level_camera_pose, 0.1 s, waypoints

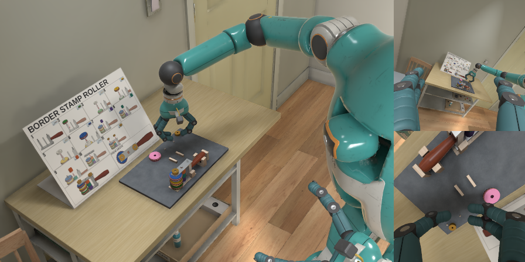R -112 930 1149, -1 100 -1, -95 -2 -32, 26, tips 0 -22 130, 12 22 131, -12 21 130. L 124 601 501, -69 7 72, 63 -42 65, 126, tips 0 75 145, 12 -74 147, -12 -74 147. Base. Camera 993, -3 62 78, 100 5 0
R472732537499600499405498468026t500500500i500500500m500500500 L531650375431507572563458565126t500500500i500500500m500500500 B500500500

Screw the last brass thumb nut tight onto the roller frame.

R472734547498600500426498433026t500500499m500501500 L531650376431507572563457565126
